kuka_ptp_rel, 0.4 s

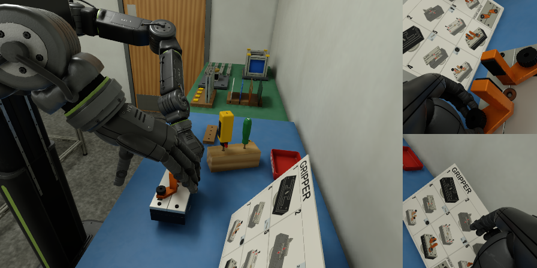R joints 66 70 -53 99 77 -69 10, 555 -361 348, 0 0 -100, 97 26 0, 81, tips 13 -10 103, 18 89 104, 3 90 105, -11 90 102, -24 88 86. L joints 83 14 -117 85 51 -33 55, 533 -54 113, 0 0 -100, -73 69 1, 20, tips 11 -25 104, 20 -59 105, 5 -57 105, -8 -34 51, -18 -34 46. Torso joints 876. Base. Camera 653 -596 570, -13 85 -51, 99 16 3

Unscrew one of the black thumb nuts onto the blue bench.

R: PTP_REL {A1 -0.10, A2 -0.08, A3 -0.05, A4 -0.19, A5 -0.03, A6 0.14, A7 -0.12}
L: PTP_REL {A1 -5.78, A2 -6.17, A3 6.66, A4 -1.81, A5 -8.02, A6 -28.42, A7 30.73}
L: GRIP(5.0)
L: SET_thumb({thumb_x -0.6, thumb_y 4.8, thumb_z 1.9})
L: SET_index({index_x 0.3, index_y -1.3, index_z 0.1})
L: SET_middle({middle_x 0.6, middle_y -2.7, middle_z 0.7})
L: SET_ring({ring_x 0.0, ring_y 0.1, ring_z -1.5})
L: SET_little({little_x 0.0, little_y -0.2, little_z -0.9})
